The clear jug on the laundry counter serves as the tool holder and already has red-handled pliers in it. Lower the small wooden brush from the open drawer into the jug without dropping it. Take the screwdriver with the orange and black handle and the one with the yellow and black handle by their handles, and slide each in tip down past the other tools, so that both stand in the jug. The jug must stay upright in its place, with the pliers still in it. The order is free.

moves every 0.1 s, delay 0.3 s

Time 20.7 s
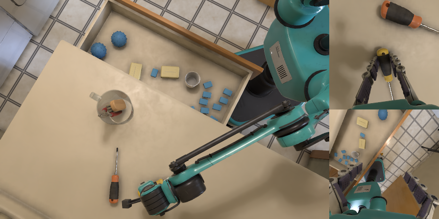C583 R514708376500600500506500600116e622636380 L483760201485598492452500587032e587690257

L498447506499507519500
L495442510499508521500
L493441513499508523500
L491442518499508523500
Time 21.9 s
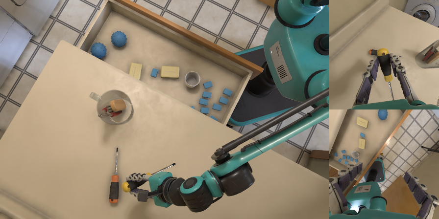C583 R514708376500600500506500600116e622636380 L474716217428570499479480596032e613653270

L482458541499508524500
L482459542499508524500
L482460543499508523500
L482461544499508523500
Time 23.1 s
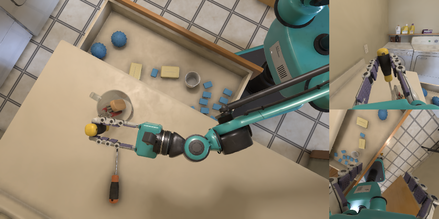C583 R514708376500600500506500600116e622636380 L456681257402502521520483597032e614650279

hold
hold
hold
L503510502
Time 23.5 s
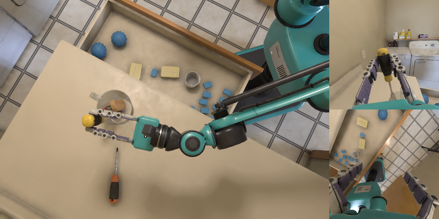C583 R514708376500600500506500600116e622636380 L455680260403497523523485596032e613651279

L505521503
L506533504500500501500
L506539505
L506543506
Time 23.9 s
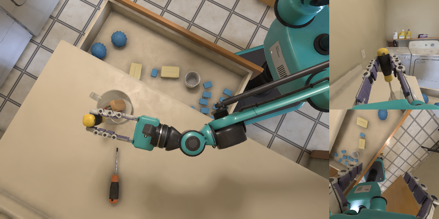C583 R514708376500600500506500600116e622636380 L455683261403497523523485596032e612651279

L507545507
L507545507
L507545506
L506541505
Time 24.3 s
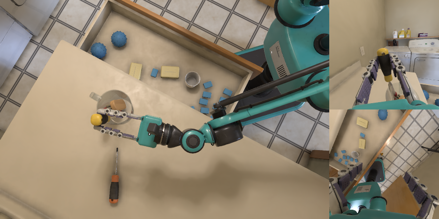C583 R514708376500600500506500600116e622636380 L457698263403496523523485596032e608654278

L506536505
L505527504
L504520503
L503515502
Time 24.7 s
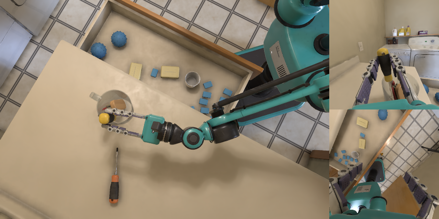C583 R514708376500600500506500600116e622636380 L459712264403496523523485596032e602659277

L503512502
L502507501
hold
hold
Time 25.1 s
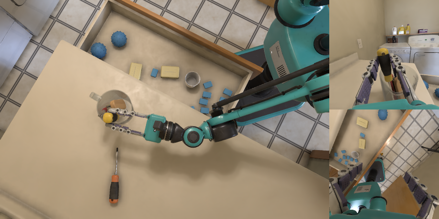C583 R514708376500600500506500600116e622636380 L460719265403496523523485596032e600662276

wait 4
L502498499
hold
hold
L501498500
